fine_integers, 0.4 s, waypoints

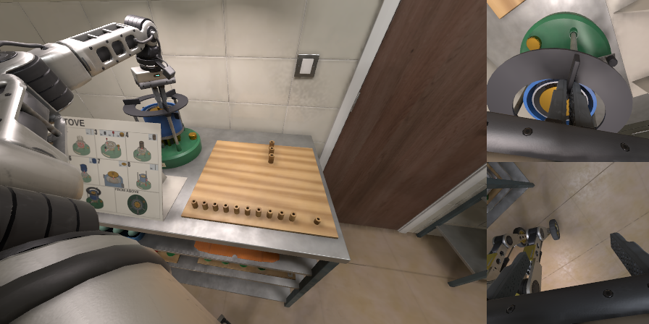R 250 -379 214, 0 0 -100, 0 -100 0, 110. L 438 606 253, 5 17 -98, -96 28 0, 6. Base. Head 33 41. Camera 111 46 480, 63 41 -66, 54 -84 0
25021,-37874,21367,-31415,4,9,11000,43760,60622,25312,-17973,23979,1578,565,0,0,0,5758,7169

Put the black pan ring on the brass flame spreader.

25005,-37907,21354,-31410,6,5,11000,43757,60605,24641,-17971,23967,1561,0,0,-2,-1,5753,7166
